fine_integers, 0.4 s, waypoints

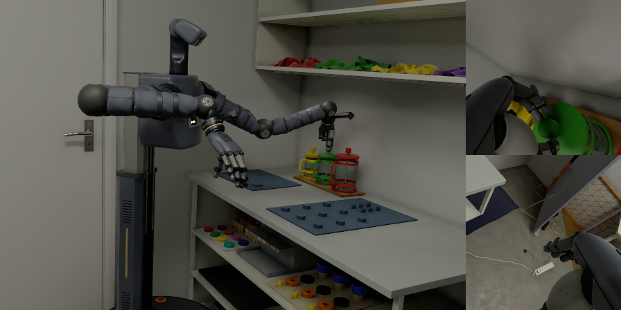R 401 -441 239, -1 0 -100, 87 -50 0, 96, tips 15 -12 123, 21 106 124, 4 106 125, -13 107 122, -28 104 102. L 593 603 190, 1 0 -100, 8 -100 0, 30, tips 15 -24 124, 24 -69 125, 7 -69 125, -10 -41 64, -21 -39 58. Base. Camera 771 -1750 565, -26 95 -19, 96 28 5
40103,-44102,23884,-27164,-15735,72,9600,1495,-1205,12306,2111,10565,12424,395,10633,12532,-1254,10669,12163,-2815,10436,10223,59345,60264,18951,-31368,-1225,-81,3007,1470,-2429,12409,2396,-6935,12493,670,-6938,12496,-978,-4099,6399,-2135,-3942,5801,0,0,0

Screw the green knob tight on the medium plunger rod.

39991,-44012,23964,-27168,-15738,62,9600,1492,-1200,12307,2112,10562,12425,393,10631,12533,-1256,10666,12164,-2816,10434,10224,59252,60314,18930,-31346,-1268,4,2564,1470,-2829,12409,2396,-6535,12493,670,-6538,12496,-979,-3999,6557,-2171,-3949,5901,2,3,3
